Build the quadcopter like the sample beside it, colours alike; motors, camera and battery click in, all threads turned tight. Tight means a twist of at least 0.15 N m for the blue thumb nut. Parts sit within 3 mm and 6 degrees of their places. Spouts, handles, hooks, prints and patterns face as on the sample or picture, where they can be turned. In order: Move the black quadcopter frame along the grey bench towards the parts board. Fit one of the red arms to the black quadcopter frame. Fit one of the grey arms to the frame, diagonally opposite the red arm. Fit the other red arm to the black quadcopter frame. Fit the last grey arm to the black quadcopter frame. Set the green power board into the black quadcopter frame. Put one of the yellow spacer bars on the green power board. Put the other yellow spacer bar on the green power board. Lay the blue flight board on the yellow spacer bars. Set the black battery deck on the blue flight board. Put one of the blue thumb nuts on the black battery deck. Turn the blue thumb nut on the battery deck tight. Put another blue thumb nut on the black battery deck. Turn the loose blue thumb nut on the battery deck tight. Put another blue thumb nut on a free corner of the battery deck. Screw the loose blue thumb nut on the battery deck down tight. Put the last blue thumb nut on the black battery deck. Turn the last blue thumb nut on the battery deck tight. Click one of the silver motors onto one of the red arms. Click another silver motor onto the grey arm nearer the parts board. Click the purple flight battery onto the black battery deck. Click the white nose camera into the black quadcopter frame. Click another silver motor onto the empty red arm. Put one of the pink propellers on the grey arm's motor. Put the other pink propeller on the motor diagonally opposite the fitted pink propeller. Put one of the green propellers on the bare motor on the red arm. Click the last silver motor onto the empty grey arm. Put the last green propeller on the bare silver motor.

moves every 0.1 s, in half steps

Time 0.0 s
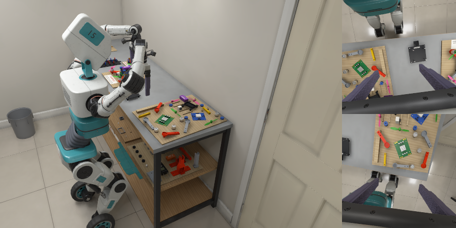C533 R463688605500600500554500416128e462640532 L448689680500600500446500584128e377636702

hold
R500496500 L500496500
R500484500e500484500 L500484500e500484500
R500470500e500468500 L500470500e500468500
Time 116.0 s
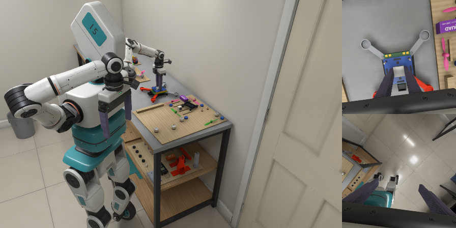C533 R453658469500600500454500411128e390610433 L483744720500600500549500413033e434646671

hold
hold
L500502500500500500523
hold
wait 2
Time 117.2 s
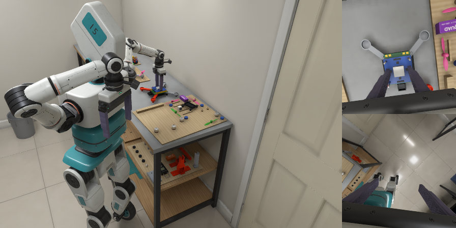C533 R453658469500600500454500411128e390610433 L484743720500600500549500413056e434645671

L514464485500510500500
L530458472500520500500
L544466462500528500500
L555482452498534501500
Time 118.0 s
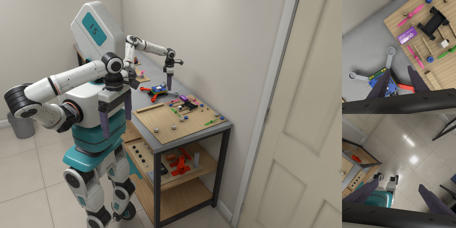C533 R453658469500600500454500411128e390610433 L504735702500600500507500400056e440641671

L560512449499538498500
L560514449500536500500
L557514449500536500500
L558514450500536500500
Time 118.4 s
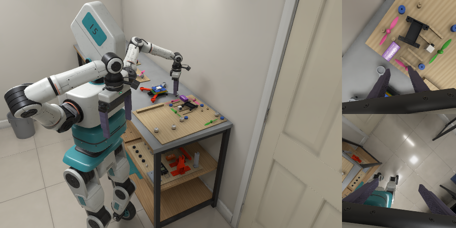C533 R453658469500600500454500411128e390610433 L517738691500600500479500402056e448644671

L560514449500536500500
L560514449500536500500
L558514450500536500500e543530499
L558514450499536498500
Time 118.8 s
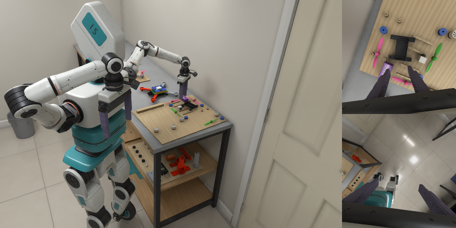C533 R453658469500600500454500411128e390610433 L530741680500600500453500412056e458649671

L556512451499534498500
L548512457500530500500
L538508467500524500500
L526506477500518500500
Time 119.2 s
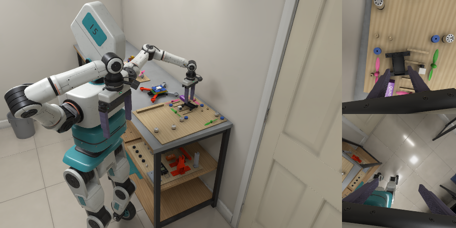C533 R453658469500600500454500411128e390610433 L539743672500600500437500422056e467654670

L515504487500510500500
L510502493500504500500
hold
hold
hold
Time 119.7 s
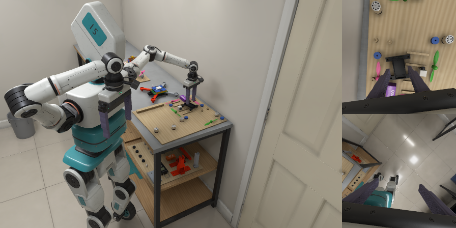C533 R453658469500600500454500411128e390610433 L541743670500600500433500426056e469655669

L499510498
L501522497
L501528497
L500528500
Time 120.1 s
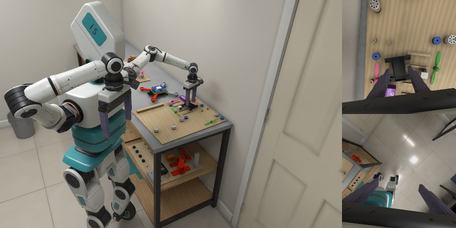C533 R453658469500600500454500411128e390610433 L541747670500600500433500426056e470656669

L500522500
L500512500
hold
hold
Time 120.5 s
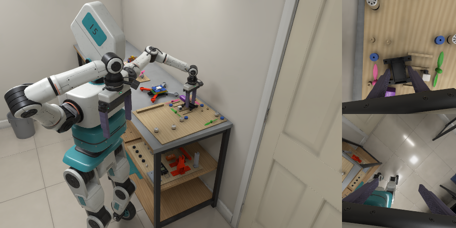C533 R453658469500600500454500411128e390610433 L541750669500600500433500426056e471657669

L500500500
hold
L500500500502502499460
L500500500500502500460
L498500501500500500460
L500500500499500498460
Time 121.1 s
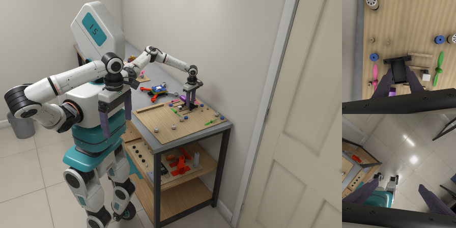C533 R453658469500600500454500411128e390610433 L541750670500600500433500426041e471656669

L500500500500500500490
L500502500500500500490
L500500500500500500490
hold
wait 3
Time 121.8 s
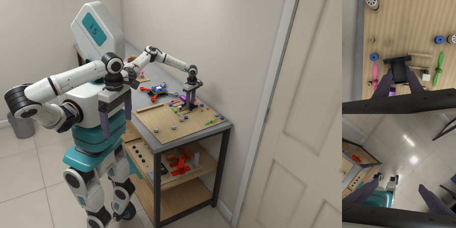C533 R453658469500600500454500411128e390610433 L541750670500600500433500426041e471656669

L500490500
L500474500
L495450503500498500500
L487434509500492500500
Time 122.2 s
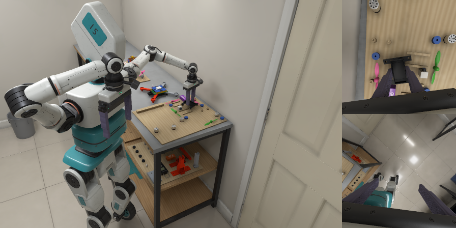C533 R453658469500600500454500411128e390610433 L541746670500600500433500426041e469655669

L467442526500480500500e456478511
L445462540498468501500
L435478550498462501500
L432488552500462500500
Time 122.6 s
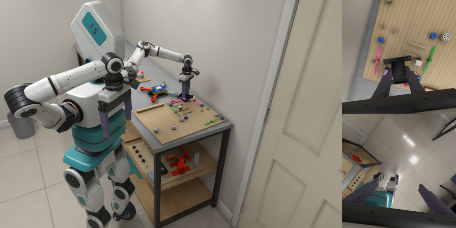C533 R453658469500600500454500411128e390609433 L530735678500600500450500413041e458649671

L433492551500462500500
L433492551500462500500
L433490551499462503500e447482498
L433490551501462502500e450488498
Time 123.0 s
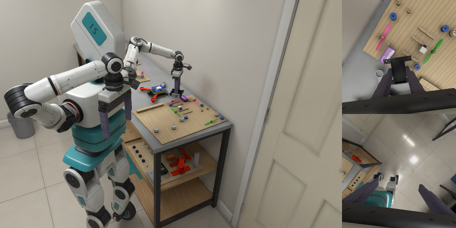C533 R453658469500600500454500411128e390610433 L517733688501600500474500404041e446643671

L433490551500462500500
L433490551500462500500
L433490551500462500500
L433492551501462502500
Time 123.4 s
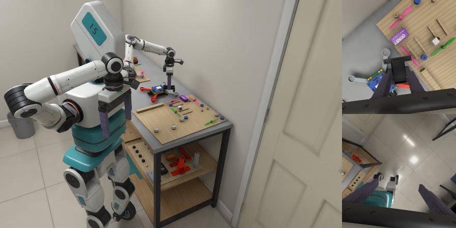C533 R453658469500600500454500411128e390610433 L501731700501600500506500400041e436640670

L433492551501462502500
L435490550500462500500e467498494
L438490548500464500500
L441492545500466500500
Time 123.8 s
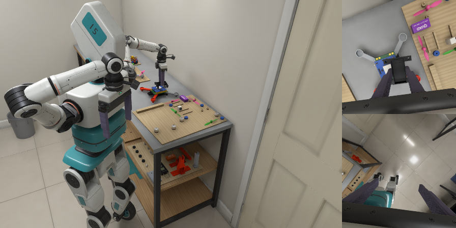C533 R453658469500600500454500411128e390610433 L487729711500600500534500406041e428639669

L455494536501474502500
L468496524501482502500
L480498514501490502500
L490498507500494500500
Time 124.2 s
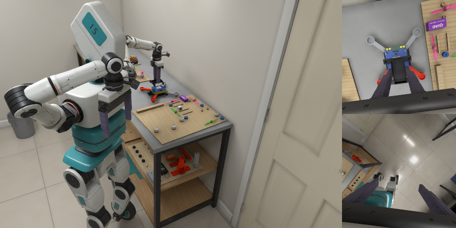C533 R453658469500600500454500411128e390610433 L479728717500600500548500412041e426638668

L496498505
hold
hold
L502500499
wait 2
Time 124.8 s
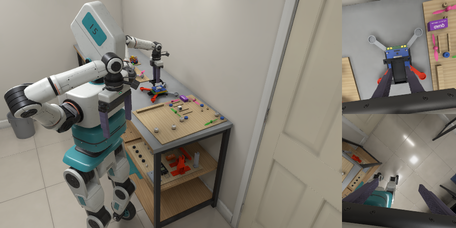C533 R453658469500600500454500411128e390610433 L478728717500600500549500413041e426638668

L509504503
L518510509
L524516513
L521518512
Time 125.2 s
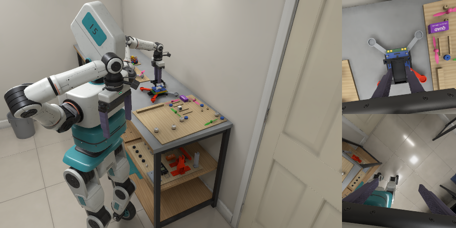C533 R453658469500600500454500411128e390610433 L482730719500600500549500413041e430640669

L515516507500500500500
L505516504
L500516500
L500514500
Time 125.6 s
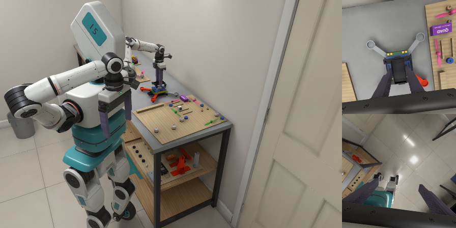C533 R453658469500600500454500411128e390610433 L483734720500600500549500413041e432643670

L500512500
L500510500
hold
hold
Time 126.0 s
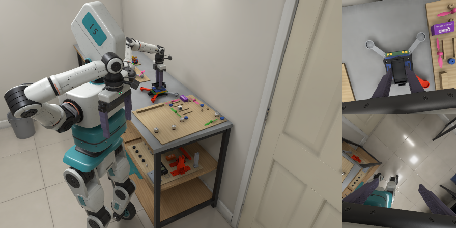C533 R453658469500600500454500411128e390610433 L483736720500600500549500413041e432643671

hold
L500508500
L500516500
L500522500
L500522500
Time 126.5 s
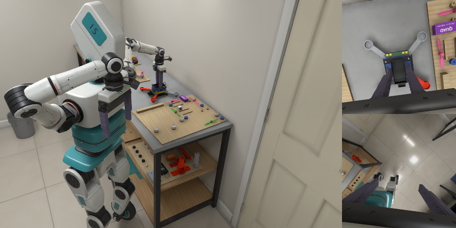C533 R453658469500600500454500411128e390610433 L484738720500600500549500413041e433645671

L500514500
L500508500
hold
hold
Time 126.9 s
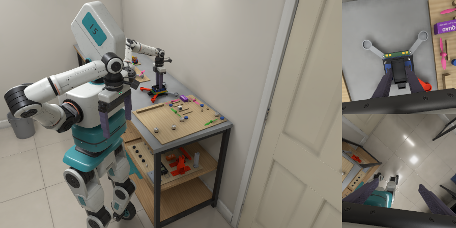C533 R453658469500600500454500411128e390610433 L484741720500600500549500413041e433646671

L500500500500500500510
L500500500500500500509
hold
hold
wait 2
